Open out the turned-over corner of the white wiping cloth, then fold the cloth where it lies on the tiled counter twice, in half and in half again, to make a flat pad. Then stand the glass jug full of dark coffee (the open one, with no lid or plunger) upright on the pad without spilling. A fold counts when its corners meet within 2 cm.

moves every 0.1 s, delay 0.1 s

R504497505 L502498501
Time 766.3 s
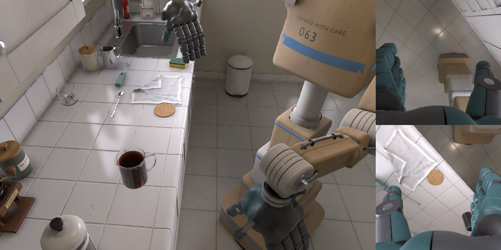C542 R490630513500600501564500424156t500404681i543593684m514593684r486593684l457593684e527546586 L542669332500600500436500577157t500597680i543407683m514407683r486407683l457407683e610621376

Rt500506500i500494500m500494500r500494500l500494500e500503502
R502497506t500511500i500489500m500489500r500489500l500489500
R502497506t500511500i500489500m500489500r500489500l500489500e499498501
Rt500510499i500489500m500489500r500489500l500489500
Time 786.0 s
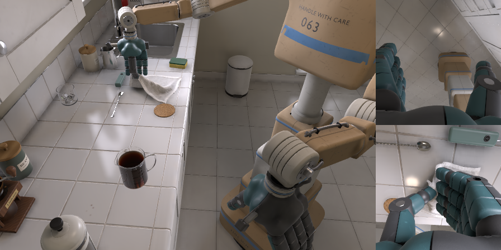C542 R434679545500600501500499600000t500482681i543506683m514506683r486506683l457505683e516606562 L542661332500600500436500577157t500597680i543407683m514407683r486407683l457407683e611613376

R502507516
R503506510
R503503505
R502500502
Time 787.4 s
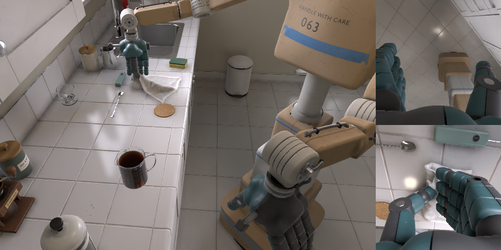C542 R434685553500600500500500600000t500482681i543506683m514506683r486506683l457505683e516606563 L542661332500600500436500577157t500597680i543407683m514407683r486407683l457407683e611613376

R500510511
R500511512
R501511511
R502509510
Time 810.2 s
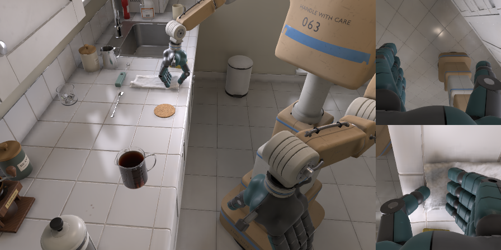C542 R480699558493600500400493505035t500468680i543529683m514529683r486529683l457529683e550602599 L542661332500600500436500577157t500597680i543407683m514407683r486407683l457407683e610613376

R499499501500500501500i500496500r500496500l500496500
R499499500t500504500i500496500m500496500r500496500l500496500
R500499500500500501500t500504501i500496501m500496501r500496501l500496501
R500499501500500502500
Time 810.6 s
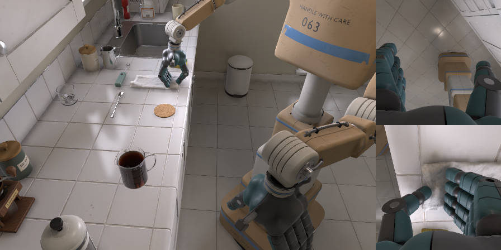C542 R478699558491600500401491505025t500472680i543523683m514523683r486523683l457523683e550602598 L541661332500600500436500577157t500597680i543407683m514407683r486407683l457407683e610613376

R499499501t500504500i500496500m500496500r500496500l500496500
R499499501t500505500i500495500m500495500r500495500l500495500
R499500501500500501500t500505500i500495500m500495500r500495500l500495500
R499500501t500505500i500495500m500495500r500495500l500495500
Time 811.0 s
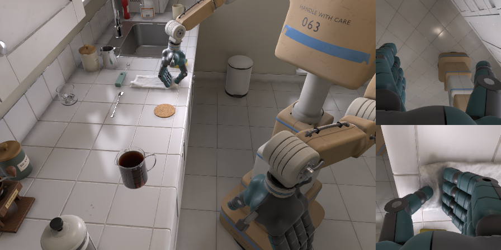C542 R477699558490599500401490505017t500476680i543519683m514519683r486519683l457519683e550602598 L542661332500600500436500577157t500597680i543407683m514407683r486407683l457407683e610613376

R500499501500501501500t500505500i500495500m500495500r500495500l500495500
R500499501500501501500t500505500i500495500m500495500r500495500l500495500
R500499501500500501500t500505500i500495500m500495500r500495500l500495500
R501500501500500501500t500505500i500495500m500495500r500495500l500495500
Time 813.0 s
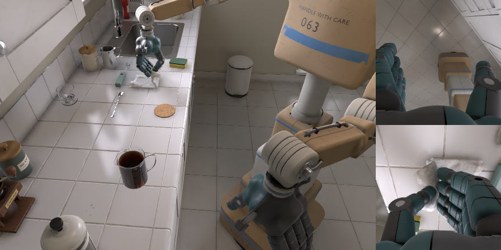C542 R450684559501600499400501505000t500482680i543508683m514508683r486508683l457508683e530601584 L541661332500600500436500577157t500597680i543407683m514407683r486407683l457407683e611613376

R499501501
hold
R502498500
hold
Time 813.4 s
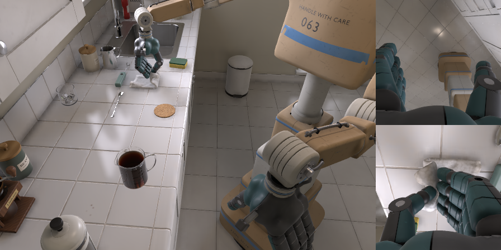C542 R449686559500600500400500505000t500482680i543508683m514508683r486508683l457508683e529603582 L542661332500600500436500577157t500597680i543407683m514407683r486407683l457407683e611613376

R501498500
R499500501500500498500
R496502501500500497500
R492506500500500496500
R489508500501500496500
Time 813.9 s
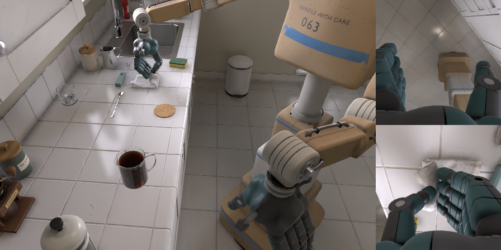C542 R447687560503600500400503505000t500482680i543508683m514508683r486508683l457508683e526605578 L542661332500600500436500577157t500597680i543407683m514407683r486407683l457407683e611613376

R488510500501500497500
R489509500501500498500
R492506501501500498500
R496503500501500498500t500525488i500491496m500491496r500491496l500491496
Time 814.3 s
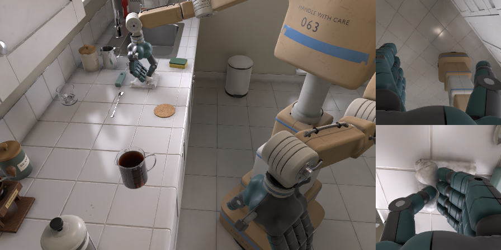C542 R441692560509600500401509505000t500482680i543508683m514508683r486508683l457508683e516607562 L541661332500600500436500577157t500597680i543407683m514407683r486407683l457407683e611613376

R500500500t500515493i500499498m500499498r500499498l500499498
R501498500501500500500t500496498i500514500m500514500r500514500l500514500
R501496501500500500500t500482500i500517500m500517500r500517500l500517500
R501496500t500478500i500523500m500524500r500524500l500523500
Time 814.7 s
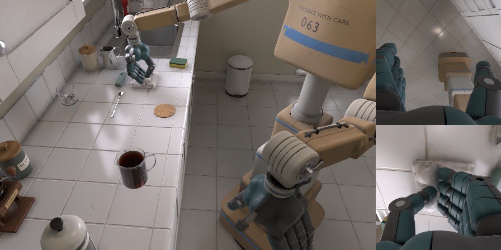C542 R439694560511599501401511505003t500483680i543512683m514512683r486512683l457512683e513606558 L542661332500600500436500577157t500597680i543407683m514407683r486407683l457407683e611613376

R499494500501500502500m500518500r500518500
R497491499501500504500t500490500i500510500m500510500r500510500l500510500
R492486500500500506500
R488482502500500507500
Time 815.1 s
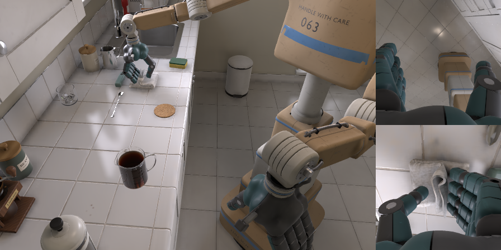C542 R437692560509600501401509505044t500464680i543534683m514534683r486534683l457534683e513606558 L541661332500600500436500577157t500597680i543407683m514407683r486407683l457407683e611613376

R485479501500500506500
R485481500499500505500
R488485500499500504500
R495489500500500503500
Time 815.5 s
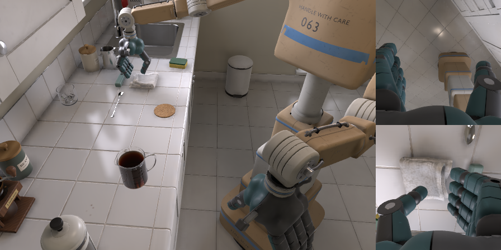C542 R429685561500600500400500505046t500463680i543534683m514534683r486534683l457534683e512602559 L542661332500600500436500577157t500597680i543407683m514407683r486407683l457407683e611613376

R500493500
hold
R504497500500501501500
hold
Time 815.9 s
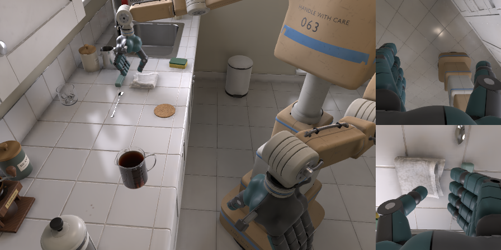C542 R426683561498600500400498505046t500463680i543534683m514534683r486534683l457534683e511601559 L542661332500600500436500577157t500597680i543407683m514407683r486407683l457407683e611613376

hold
R505496495499500501500t500497500i500503500m500503500r500503500l500503500
R507495489498501502500t500491500i500509500m500509500r500509500l500509500
R510494484497503502500t500486500i500514500m500514500r500514500l500514500
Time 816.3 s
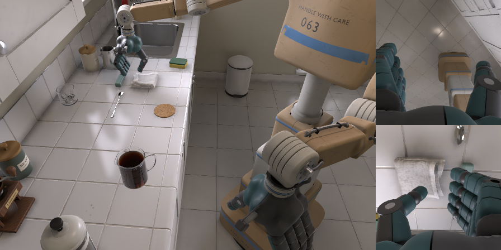C542 R427683560497600500400497506046t500462680i543535683m514535683r486535683l457535683e512602560 L541661332500600500436500577157t500597680i543407683m514407683r486407683l457407683e611613376

R513492477495504502500t500482500i500517500m500517500r500517500l500517500
R516490467492505503500t500480500i500519500m500519500r500519500l500519500
R519489458490506504500t500479500i500519500m500519500r500519500l500519500
R522488450488508505500t500478500i500519500m500519500r500519500l500519500
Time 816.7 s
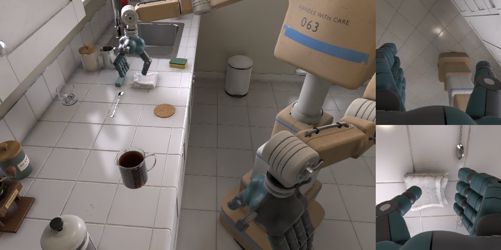C542 R431681549493600493401494512079t500447680i543552684m514552684r486552684l457552684e519604569 L542661332500600500436500577157t500597680i543407683m514407683r486407683l457407683e611613376

R524487445487508505500t500483500i500514500m500514500r500514500l500514500
R524486444487508505500
R523487444487508505500
R522488445486508505500
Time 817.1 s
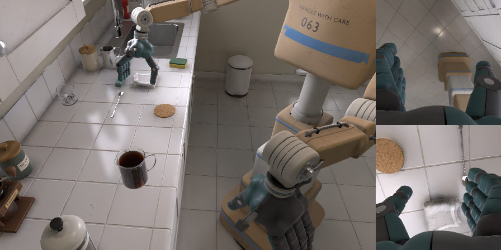C542 R441676526483596478404489525117t500428681i543571684m514571684r486571684l457571684e527606578 L542661332500600500436500577157t500597680i543407683m514407683r486407683l457407683e611613376

R522488447487508505500
R523488446487508505500
R523488444487508505500
R523489444487507505500
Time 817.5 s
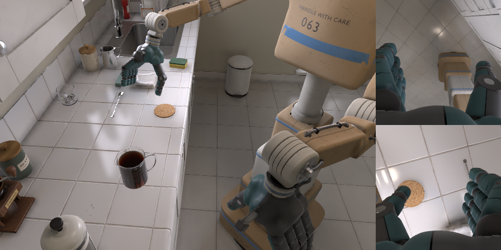C542 R450671501472588463409487539120t500426681i543572684m514572684r486572684l457572684e533611580 L542661332500600500436500577157t500597680i543407683m514407683r486407683l457407683e610613376

R524490443487507505500
R521492445488507505500
R519495446488507505500
R518499445488507505500
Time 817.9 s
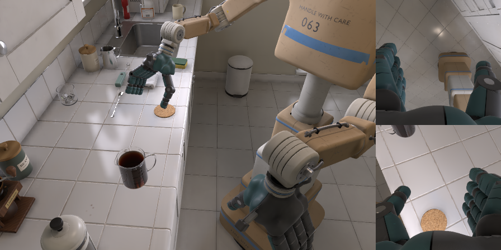C542 R459667476460578451415489552120t500425680i543572684m514572684r486572684l457572684e540627570 L542661332500600500436500577157t500597680i543407683m514407683r486407683l457407683e610613376

R517501442488507505500
R516503441489507504500
R515506441489507504500
R513507445489507505500
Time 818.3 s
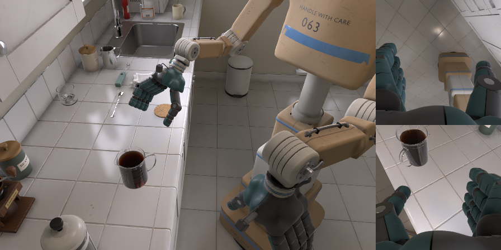C542 R465668451449565444422493563120t500425680i543572684m514572684r486572684l457572684e555646546 L542661332500600500436500577157t500597680i543407683m514407683r486407683l457407683e610613377

R512507450490506504500
R510505460493505503500
R507504472495503503500
R505503481496502502500
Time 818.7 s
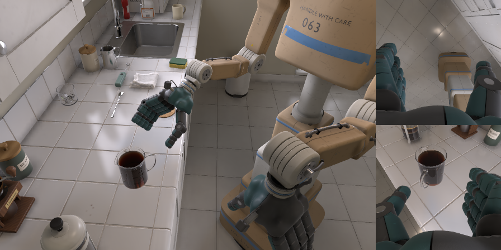C542 R469671427439553441430498571120t500425680i543572684m514572684r486572684l457572684e571653520 L542661332500600500436500577157t500597680i543407683m514407683r486407683l457407683e610613377

R504501489497501501500
R502500496
hold
hold
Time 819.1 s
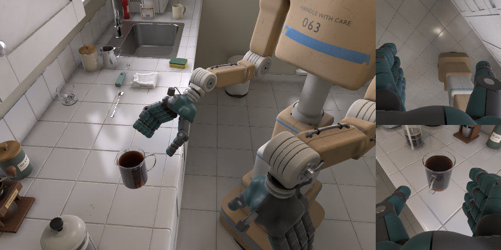C542 R470672422438550440431500572120t500425680i543572684m514572684r486572684l457572684e573653517 L542661332500600500436500577157t500597680i543407683m514407683r486407683l457407683e610613377

R501498501
R500499500500501500500
R497502496500502500500
R493506491500503500500
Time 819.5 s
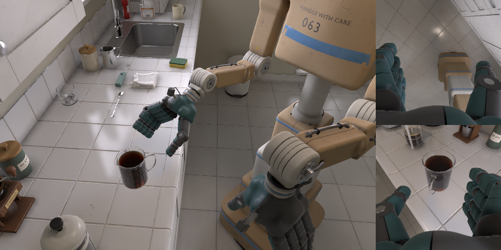C542 R470672422437550440431500572120t500425680i543572684m514572684r486572684l457572684e573653517 L542661332500600500436500577157t500597680i543407683m514407683r486407683l457407683e610613377

R486511483500505500500
R480515476500507500500
R479516475500507500500
R480515477500505501500
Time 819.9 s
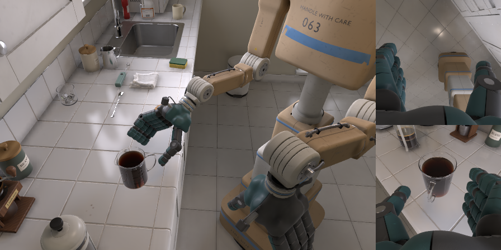C542 R464677415434550445436500577121t500425680i543572684m514572684r486572684l457572684e568651509 L542661332500600500436500577157t500597680i543407683m514407683r486407683l457407683e610613377

R483513483500503501500
R484511488t500502500i500498500m500498500r500498500l500498500
R484510490t500508500i500492500m500492500r500492500l500492500
R485509491t500512500i500488500m500488500r500488500l500488500
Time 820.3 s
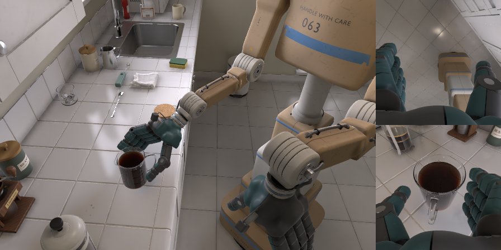C542 R455684406431550448440500580120t500425680i543571684m514571684r486571684l457571684e560647500 L542661332500600500436500577157t500597680i543407683m514407683r486407683l457407683e611614377

R489507493t500512500i500488500m500488500r500488500l500488500
R493503496t500512500i500489500m500489500r500489500l500489500
R497500499t500512500i500488500m500488500r500488500l500488500
Rt500512500i500488500m500488500r500488500l500488500
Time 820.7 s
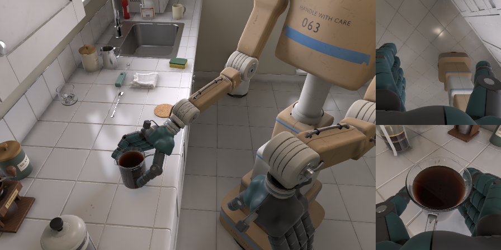C542 R449688402431550448440500580096t500437680i543559684m514559684r486559684l457559684e553643497 L542661332500600500436500577157t500597680i543407683m514407683r486407683l457407683e611614377

Rt500512500i500488500m500488500r500495500l500488500
Rt500501500i500500499m500500499r500500499l500500499
Rt500510499i500498499m500498499r500498499l500498499
Rt500521498i500493499m500493499r500494499l500494499
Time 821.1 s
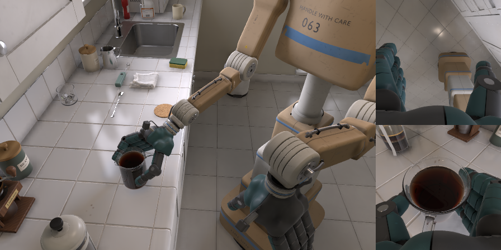C542 R449688402431550448440500580084t500441681i543551684m514551684r486551684l457551684e553643496 L542661332500600500436500577157t500597680i543407683m514407683r486407683l457407683e611614377

Rt500529496i500489499m500489499r500489499l500489499
Rt500527496
R501496502t500528496i500488499m500488499r500487499l500487499
R501494502t500527496
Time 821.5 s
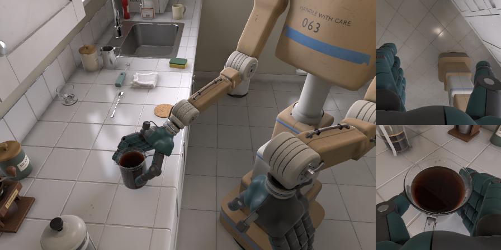C542 R449688402431550448440500580082t500444680i543552683m514551683r486552683l457552683e553643496 L542661332500600500436500577157t500597680i543407683m514407683r486407683l457407683e611614377

R501490502
R501484501
R501477500
R501474500
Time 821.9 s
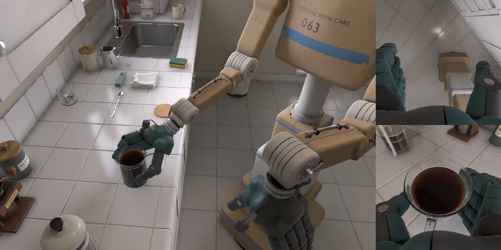C542 R449686402431550448440500580081t500444680i543551683m514551683r486552683l457551683e554644497 L541661332500600500436500577157t500597680i543407683m514407683r486407683l457407683e611614377

R502473501
R502476501
R501483501
R501489501
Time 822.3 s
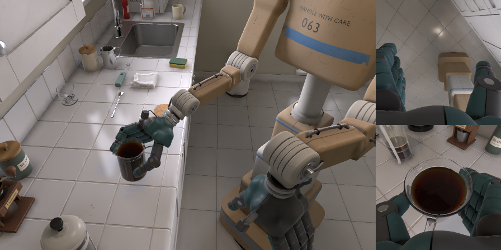C542 R449676402431550448440500580081t500444680i543551683m514551683r486552683l457551683e554644497 L542661332500600500436500577157t500597680i543407683m514407683r486407683l457407683e611614377

R501491500
hold
hold
hold
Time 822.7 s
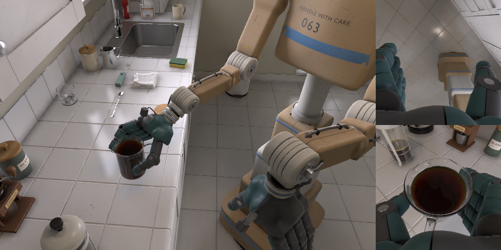C542 R449674402431550448440500580081t500444680i543551683m514551683r486552683l457551683e554644497 L542661332500600500436500577157t500597680i543407683m514407683r486407683l457407683e611614377

hold
hold
hold
hold
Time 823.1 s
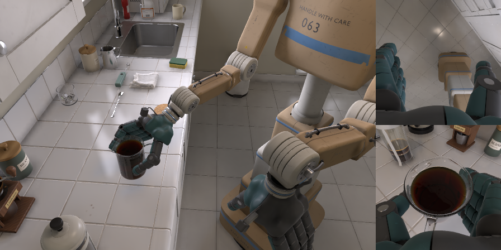C542 R449674402430550448440500580081t500444680i543551683m514551683r486552683l457551683e554644497 L542661332500600500436500577157t500597680i543407683m514407683r486407683l457407683e611614377

hold
hold
R502495503
R501495506
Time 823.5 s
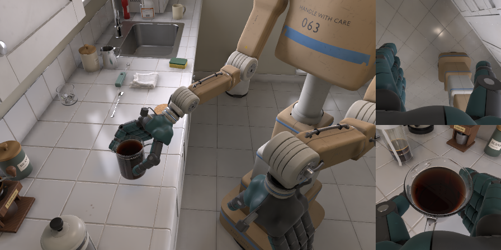C542 R449674402431550448440500580081t500444680i543551683m514551683r486552683l457551683e554644497 L542661332500600500436500577157t500597680i543407683m514407683r486407683l457407683e611614377

R501495510
R501494514500499499500
R500493519500498500500
R500493524500498500500
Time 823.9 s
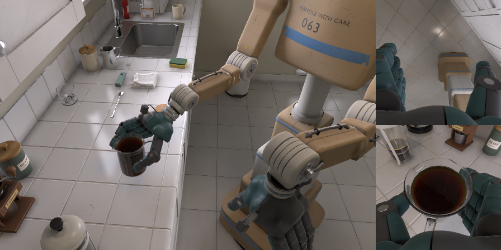C542 R449674406431550448440500580081t500444680i543551683m514551683r486552683l457551683e554645500 L542661332500600500436500577157t500597680i543407683m514407683r486407683l457407683e611614377

R499494531500497500500
R498492536500496500500
R498493542500495500500
R498494544499494500500
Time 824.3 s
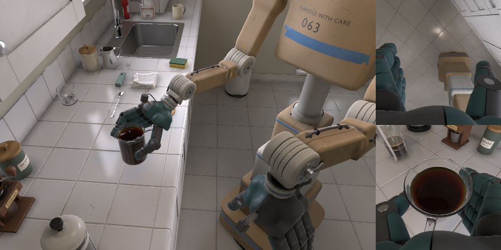C542 R448672418433550445436500577081t500444680i543551683m514551683r486552683l457551683e554647513 L542661332500600500436500577157t500597680i543407683m514407683r486407683l457407683e611614377

R498495545500493500500
R498495545500493500500
R498495547500493500500
R497495549500492500500
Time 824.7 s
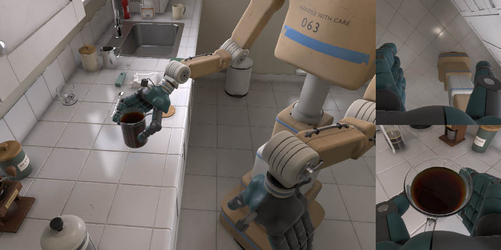C542 R447671438439550438429500570081t500444680i543551683m514551683r486552683l457551683e550646534 L542661332500600500436500577157t500597680i543407683m514407683r486407683l457407683e611614377

R497494549500492500500
R498494549500492500500
R498495548500493500500
R498496546500495500500
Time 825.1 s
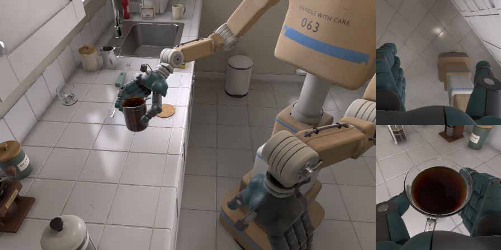C542 R446671459448550431420500561081t500444680i543551683m514551683r486552683l457551683e546638558 L541661332500600500436500577157t500597680i543407683m514407683r486407683l457407683e611614377

R499496547500496500500
R499495548500496500500
R499495549
R499495548500499500500
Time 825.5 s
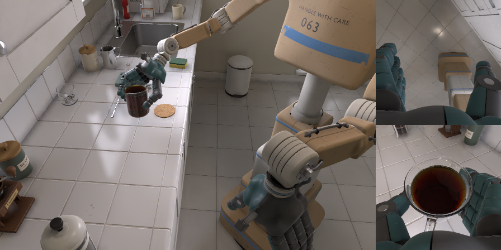C542 R445671480453550427416500554081t500444680i543551683m514551683r486552683l457551683e544625576 L542661332500600500436500577157t500597680i543407683m514407683r486407683l457407683e611613376

R500496547
R499496545
R499496546
R499496548
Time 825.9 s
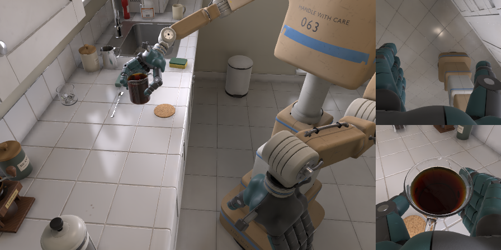C542 R444671501454550427415500553081t500444680i543551683m514551683r486552683l457551683e545613588 L542661332500600500436500577157t500597680i543407683m514407683r486407683l457407683e611613376

R500496549
R500495549
R499494548
R500495548
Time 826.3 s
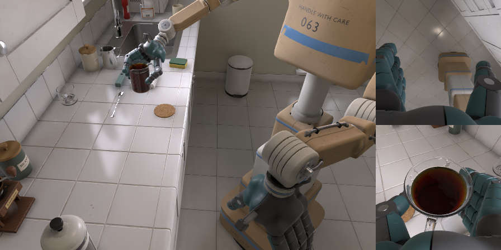C542 R443671525454550427416500553081t500444680i543551683m514551683r486552683l457551683e546601597 L542661332500600500436500577157t500597680i543407683m514407683r486407683l457407683e611613376

R500496546
R500497542
R501499539500501500500
R501501537
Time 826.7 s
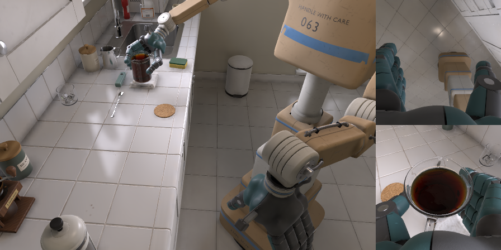C542 R441671545454550427416500553081t500444680i543551683m514551683r486552683l457551683e546598599 L542661332500600500436500577157t500597680i543407683m514407683r486407683l457407683e611613376

R501503532
R501505527
R502507519
R502508513
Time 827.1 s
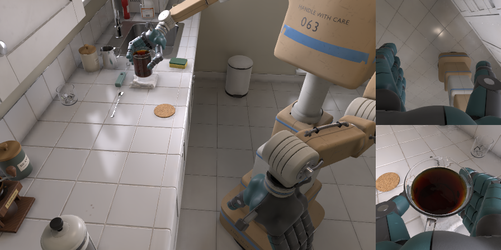C542 R441674558454550427416500554081t500444680i543551683m514551683r486552683l457551683e545600597 L542661332500600500436500577157t500597680i543407683m514407683r486407683l457407683e611613376

R502508509
R502508507
R503508504
R503506502
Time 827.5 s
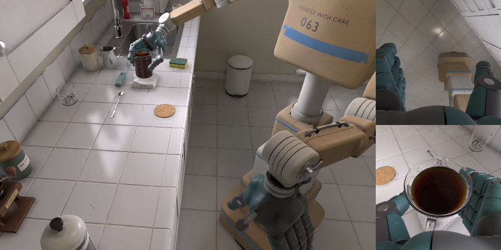C542 R441679563454550427416501554081t500444680i543551683m514551683r486552683l457551683e543605592 L541661332500600500436500577157t500597680i543407683m514407683r486407683l457407683e611613376

R503505501
R502503500
R503502500
R503500499
